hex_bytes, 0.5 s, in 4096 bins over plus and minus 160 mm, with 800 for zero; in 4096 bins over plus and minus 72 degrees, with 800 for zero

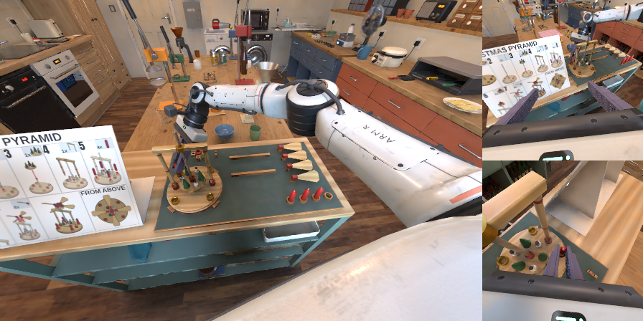R -222 422 367, -44 83 -34, -60 0 80, 15. L -405 236 19, 25 56 79, 97 -12 -22, 128. Base. Head -21 47. Camera 497, 0 73 69, 100 0 0

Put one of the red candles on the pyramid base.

800800800800800800C6F800800800800800800000800800800800800
